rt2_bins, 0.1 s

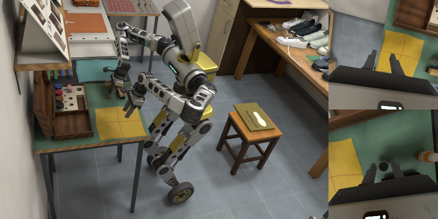R 378 -214 845, 34 -6 -94, -17 -98 0, 41. L 419 121 985, 37 -6 -93, -17 -99 0, 38. Base. Camera 875 1111 1965, -43 -63 -65, -88 45 14

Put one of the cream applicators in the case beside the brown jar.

0 128 128 128 128 128 128 211 128 128 128 128 128 128 166 128 128 128
